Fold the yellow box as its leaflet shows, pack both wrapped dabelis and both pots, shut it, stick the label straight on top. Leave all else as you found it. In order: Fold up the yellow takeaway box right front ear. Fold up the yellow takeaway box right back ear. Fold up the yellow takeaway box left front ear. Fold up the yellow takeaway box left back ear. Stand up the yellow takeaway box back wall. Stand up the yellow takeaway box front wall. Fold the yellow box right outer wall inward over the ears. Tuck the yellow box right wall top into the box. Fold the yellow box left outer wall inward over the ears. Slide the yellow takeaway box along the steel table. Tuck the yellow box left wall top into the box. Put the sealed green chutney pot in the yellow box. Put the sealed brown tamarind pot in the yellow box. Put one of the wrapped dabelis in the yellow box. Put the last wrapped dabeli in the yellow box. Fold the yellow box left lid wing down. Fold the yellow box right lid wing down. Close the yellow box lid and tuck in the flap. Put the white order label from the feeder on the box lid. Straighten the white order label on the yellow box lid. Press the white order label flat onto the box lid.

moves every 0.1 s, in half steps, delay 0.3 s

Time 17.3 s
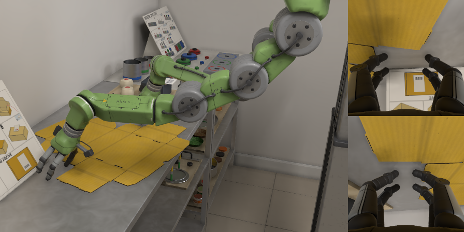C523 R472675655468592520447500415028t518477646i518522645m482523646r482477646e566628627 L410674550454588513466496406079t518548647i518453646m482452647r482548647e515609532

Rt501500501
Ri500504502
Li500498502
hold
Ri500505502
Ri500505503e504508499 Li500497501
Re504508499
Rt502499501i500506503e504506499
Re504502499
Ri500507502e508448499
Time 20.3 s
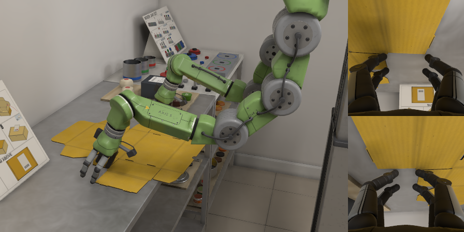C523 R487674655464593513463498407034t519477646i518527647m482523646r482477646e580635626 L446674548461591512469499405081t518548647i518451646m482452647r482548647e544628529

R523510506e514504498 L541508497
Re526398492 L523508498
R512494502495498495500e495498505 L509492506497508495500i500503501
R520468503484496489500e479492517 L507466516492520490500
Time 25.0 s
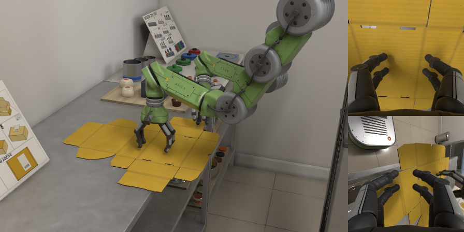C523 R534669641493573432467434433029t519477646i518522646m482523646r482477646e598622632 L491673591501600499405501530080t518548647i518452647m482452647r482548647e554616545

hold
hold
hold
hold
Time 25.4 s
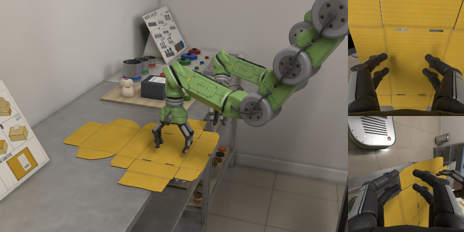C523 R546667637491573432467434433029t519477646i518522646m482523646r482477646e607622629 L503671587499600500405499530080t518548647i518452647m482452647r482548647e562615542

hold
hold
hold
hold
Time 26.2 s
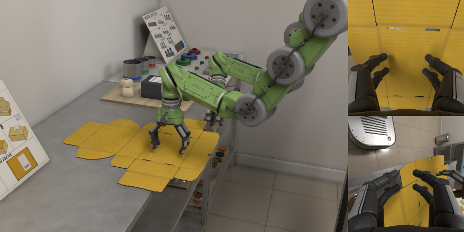C523 R544668638492573432467434433029t519477646i518522646m482523646r482477646e606622629 L500672588500600500405500530080t518548647i518452647m482452647r482548647e562616542

R501538496 L503524496
R501526496 L503522496500500500500
hold
hold
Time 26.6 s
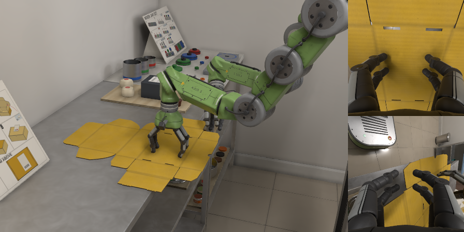C523 R543674637492573432467433433029t519477646i518522646m482523646r482477646e606622629 L500676588500600500405500530081t518548647i518452647m482452647r482547646e562616542

Li500502501m500502501
R498500500 Lr500503501
Li500503501
R498498500 L507518495i500504501m500503501
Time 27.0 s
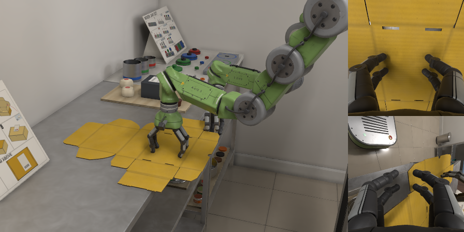C523 R544678637492573432467434433029t519477646i518522646m482523646r482477646e606622629 L499676588500600500405500530082t518548647i518450646m482450646r482546646e561615542

Re502514498 Lr500504501e507516497
Re503526496 Li500504501m500503501e507526497
Re503532496 Lm500503501r500504501e504532499
Re502526498 L505520497i500504501m500503501e504528499
R500500498500500498500 Le505522497
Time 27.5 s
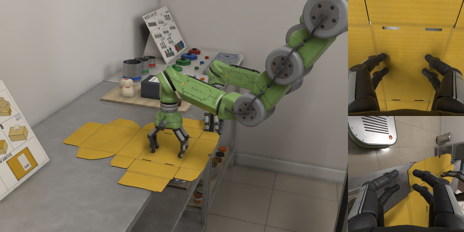C523 R543678637492573432467434433029t519477646i518522646m482523646r482477646e606623629 L500676588500600500405500530082t518548647i518451646m482451646r482547646e561616542

Lm500504501
Li500505501r500505501
hold
hold
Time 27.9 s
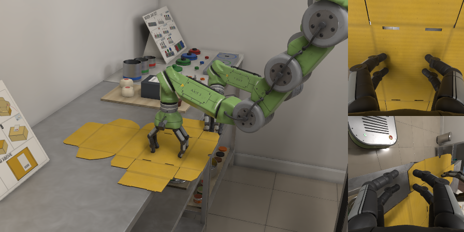C523 R544678637492573432466434433029t519477646i518522646m482523646r482477646e606628629 L500676588500600500405500530082t518548647i518451646m482451646r482547646e561621542

R494500479505500515500 L503526496i500505501m500504501
R490498456511500530500 L501530496i500505501m500504501r500505501
R490496441514502537500 L501532494i500506501m500505501r500507501
R489486445515502533500 L503532494i500508501m500506501
R488464461519502518500 Lm500507501r500508501
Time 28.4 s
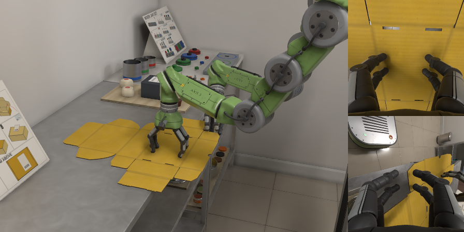C523 R543678636490574433469434432029t519477646i518522646m482523646r482477646e607629627 L499676588500600500405500530082t518548647i518450646m482451647r482546646e561621542

R487442471524502500500 Lr500508501
R482436466526502492500 Li500509502m500507501r500509501
R478446453524502490500 Lm500508501
R476462441517502493500 Lr500510501
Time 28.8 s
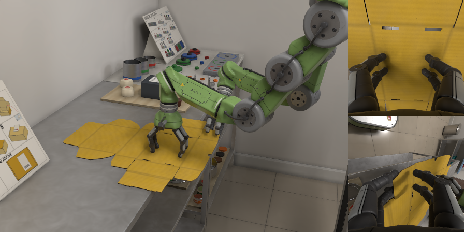C523 R542674625473577442482437424029t519477646i518522646m482523646r482476647e619633616 L499676588500600501405500530082t518548647i518450646m482450647r482546646e560620543

R473476434513502496500r500503499 Li500510501
R471498432509500495500 Lm500509500
R471516432509500495500 Li500510501r500511501
R474536439509500495500t499501500r500501500 Li500510501
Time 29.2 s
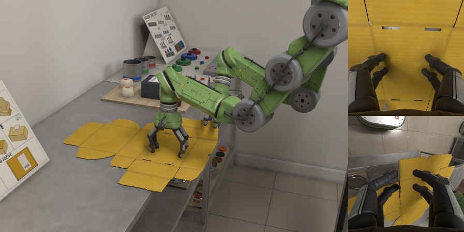C523 R539663617476587457478452415030t519477646i518522646m482523646r482475647e619633614 L499676588500600500405500530082t518548647i518450647m482450647r482546646e560620543

R478546450509502497500 Li500511501
R484550467506502499500r500499500 Lr500511500
R489540482t500501500 Lr500512500
R498490510496500501500t500501500 Lm500505501
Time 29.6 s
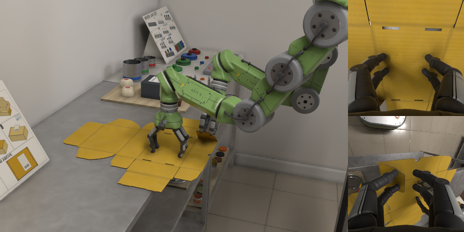C523 R534665603479591464476460412030t519476647i518522646m482523646r482478646e618633612 L499676588500600500405500530082t518548647i518451646m482453646r482547647e560621543

R506436534491498503500 Li500511501
R509410550489498502500 Lm500504501
R506414560489498502500 Li500512501r500512500
R479438572489498504500 Lm500503501
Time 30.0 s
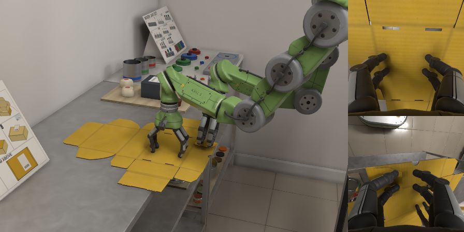C523 R533670599479592466476462411029t518478646i518522646m482523646r482477646e619633611 L500676588500600500405500530081t518548647i518451646m482454646r482547647e560621543

R449468580491498506500t500499500 Lr500513500
R427494583493498507500
R419508581493498507500 Lm500502501
R417512579493500507500
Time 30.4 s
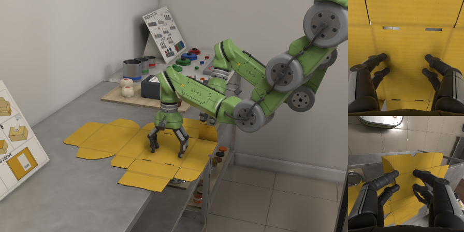C523 R534653610476588459478454414029t518478647i518522646m482523646r482477646e614632615 L500676588500600501405500530081t518548647i518451646m482454646r482547647e560621543

R417512579494500509500 Li500513501m500501501
R417512579494500509500 Lr500513500
R417514579494500509500 L501532496500500502500m500501501
R417514579494500509500 L503528494501500508500
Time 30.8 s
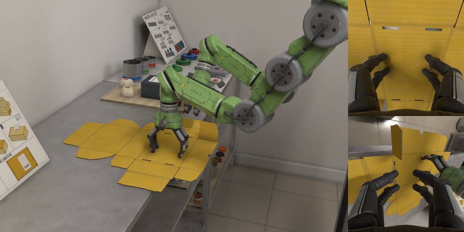C523 R518653626473584453482448417030t518477647i518522646m482523646r482477646e600627624 L500676588500600501405500530082t518548647i518451646m482454647r482547647e560621543

R417514579494500509500 L507522493503500515500m500500501
R417512577494500509500 L510518492505500519500i500514501
R424518572496500510500 L512514492506500521500i500514501r500502500
R450550540 L512510492506500523500i500514501m500499501r500499500
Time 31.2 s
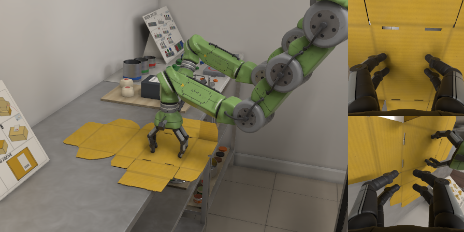C523 R502655642468580449486442420030t518477647i518522646m482523646r482477646e586618635 L499676588499600501405499531082t518548647i518450646m482453646r482554647e561621542

R479580506501502504500 L510508492506500523500m500498501r500497500
R492576478 L507508493505500515500m500496501r500494500
R490544466 Lr500492500
R486520453 Li500509500m500494500r500491500
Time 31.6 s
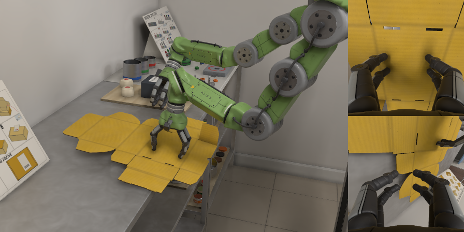C523 R487661656465575444490438422030t518477647i518522646m482523646r482477646e572601647 L501675588487599504406487530079t518548647i518453647m482455647r482559647e568626538

R485506449504502499500 L499512496i500508500m500494500r500491500
R486486455511502496500 L496518497497502493500i500507500r500492500
R488468461519504493500 L492526499493502481500m500494500
R485456459521506494500 L490532500490500474500i500507501r500494501
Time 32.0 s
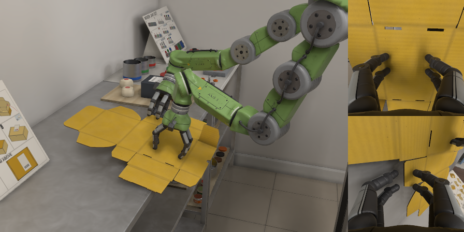C523 R485671650464575445490438422030t518477647i518522646m482523646r482477646e570601645 L501674587482598506406481530077t518548647i518456647m482455647r482553646e572627536

R483456448519506493500t501501500 L490538498490500476500i500507501m500495500
R476464441515504495500r500502500 L496536497495502485500
R475478435511502496500r500503500 Lm500499500
R475498433509500495500t500501500r500504500 Li500512501m500501500
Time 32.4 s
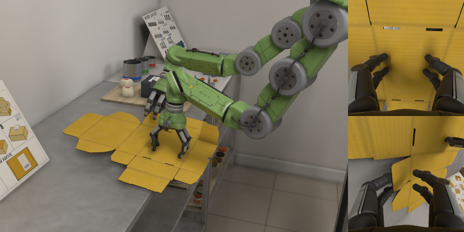C523 R482666641465582455485448416030t518476647i518522646m482523646r482475646e573609636 L500675588493600502405493530079t518548646i518452647m482451647r482548646e565623540

R477512433509502497500r500502500 Li500513501r500501502
R478530439509502497500 Li500514501m500503500
R483544446509502497500r500499500 Lm500503501r500502502
R487550461507502497500t499502499 L507530493500500500500i500514501m500504501r500502502
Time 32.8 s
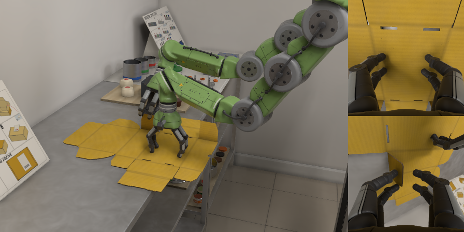C523 R478661629467587464482457412031t519476647i518522646m482523646r482477647e572610628 L499676588500600500405500531083t518548647i518449646m482448646r482545646e560620543

R490544478504502499500 Li500514501m500504501r500502502
R497500504500500500500 Li500514501m500505501r500502502
R506456521496498501500 L505532495i500514501r500503502
R510432536491498503500 Li500515501m500505501
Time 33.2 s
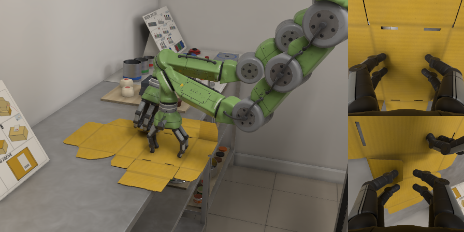C523 R475669618468590470480462410029t518477647i518522646m482523646r482477647e570610622 L499676588500600500405500531082t518548647i518450646m482449646r482546646e560620543

R511430541491498503500t501499501 Lm500506501r500504502
R511432541491498503500
R509436540491498503500 Li500515502m500507501
R505460527 Lr500505501
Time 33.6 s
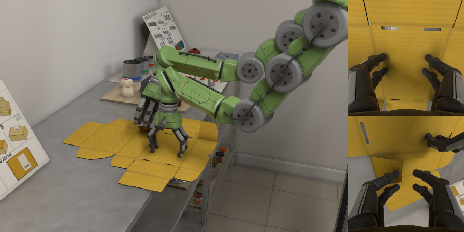C523 R476663621468589468481460410028t518478646i518522646m482523646r482477647e570610624 L499676588500600501405500531082t518548647i518450646m482449646r482546647e560621543

L503532494i500516502m500507501
R496500501 Li500516501m500507501
Lr500505501
Lm500507500r500506501
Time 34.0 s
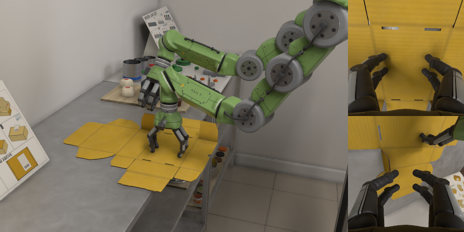C523 R478650628466586463483456412029t519477647i518522646m482523646r482477647e571609628 L499676588500600501405500531081t518548647i518451646m482450647r482546647e560621543

hold
R494504501 Lm500507500
R492508501 Lr500507500
R492508501
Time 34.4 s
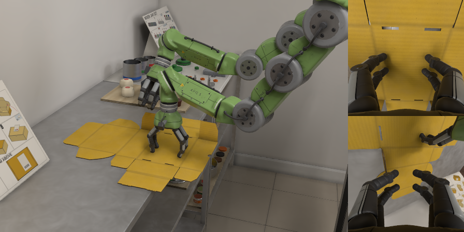C523 R478650628466587463483455412029t519477647i518522646m482523646r482477647e571609628 L499676588500600501405500531081t518548647i518451647m482452647r482547647e560621543

Lm500504500
Li500516501m500503501r500507501
Li500516500
Rt500499500i500501500 Li500514500m500504500r500505501
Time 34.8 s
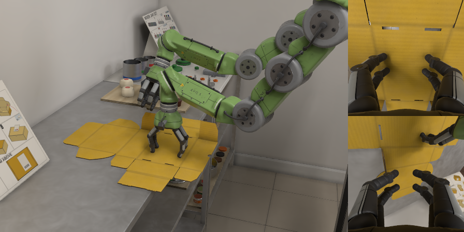C523 R478650628467586463483455412029t519477647i518522646m482523646r482477647e570609629 L499676588500600500405500531081t518548647i518451647m482454647r482547646e560621543

R501504496504490499500t500494500i500506500m500506500r500494500 L502504490t500494500i500510500m500507500r500495501
R510508488510474500500t500488500i500512500m500512500r500489500 L499462482500498500500t500488500i500513500m500512500r500488500
R518508481514462500500t500484500i500516500m500516500r500484500 L499438471503490496500t500489500i500511500m500512500r500488500
R527506476516460501500t500483500i500518500m500518500r500483500 L504440464508478491500t500489500i500512500m500512500r500489500
R531504473516460501500t500486500i500515500m500515500r500485500 L514466456508470487500t500488500i500512500m500512500r500488500
R531506473516460501500 L514484456511468486500t500488500i500506500m500505500r500488500
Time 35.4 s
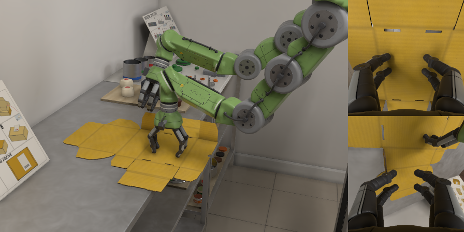C523 R478652628470588463490458410041t519471647i518528646m482528647r482472647e570609628 L499674587501600500405501530065t518542647i518461647m482460647r482543647e561621542

R527508476516460499500 L513498460511468484500t500495500i500505500m500505500r500494500
R524510478516458499500t500498500 L509502463509466483500t500496500i500504500m500503500r500495500
R522512479514458498500 L509504463509466483500t500493498i500512497m500512497r500489497
R524512478514460498500 L511504461509468483500t500498500i500502500m500502500r500497500
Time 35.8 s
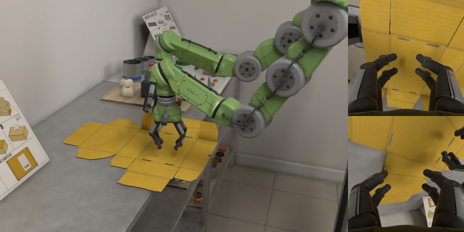C523 R484653623479592466517469406077t519453647i518546647m482546647r482454647e570609625 L501665579508599507401507512038t518527647i518473647m482474647r482528647e561623537

R527514476514460498500 L513504462511468486500
R529514475514460498500 L511502461511466486500
R527510476514460500500t500501500 L513504462511466484500
R526506478514460500500 L513502462511468484500
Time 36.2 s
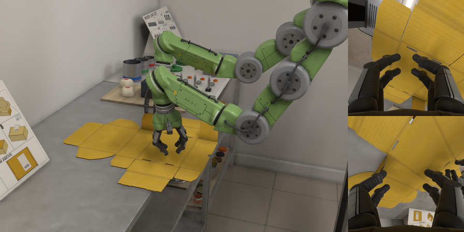C523 R488654619489596473544480412081t518451647i518548646m482548647r482452647e570610622 L503666572516597517402518489024t518521646i518481645m482481645r482520646e562624531

R526508478514460500500 L513504462509468485500
R524508478516460501500 L513504462509468485500
R526508478516460501500 L513504462511468486500
R526508478516460499500 L513502462511468484500
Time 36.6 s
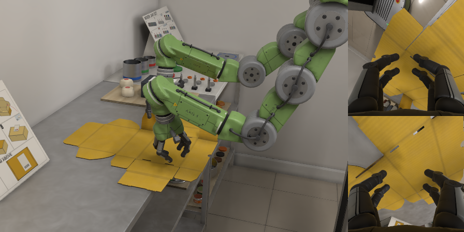C523 R494657615495598481568489427080t518451647i518548646m482548647r482452647e572612617 L505667564521593530410530468029t518523647i518478647m482478647r482522647e564626525

R527514476514460498500 L512502464511468484500
R528524477514460500500 L512504464509468485500
R527552482512468500500 L513504462509466485500
R524584488508482499500 L514502464511466486500
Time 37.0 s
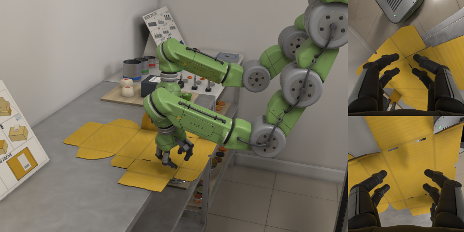C523 R499659610499600492586497449080t518451647i518548646m482548647r482452647e575614612 L507667556522588542424543451029t518523647i518478647m482478647r482522647e568628520

R517582495 L514504464511468484500
R509552497 L512506464511468484500
R502526500 L512512464509468485500
R504520501 L514520466509468485500
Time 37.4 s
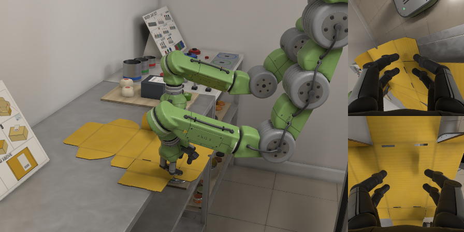C523 R504669607501600500595499469080t518451647i518548646m482548647r482452647e580619609 L510668549520582553442554439029t518523647i518478647m482478647r482522647e573630516

R506522501 L512536476508476489500
L506554489505486493500
Ri500500501m500499501r500497501 L500548498
L500524502498498500500
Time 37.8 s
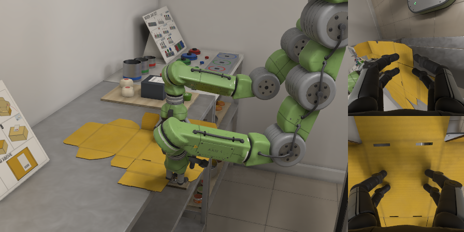C523 R504676606500600500595500469081t518452647i518548646m482549646r482454646e581619609 L512670542515576564464564432029t518523647i518478647m482478647r482522647e579631514

R506522499500500500500r500496501
R508522499 L502500502
Rm500497501r500494501
hold
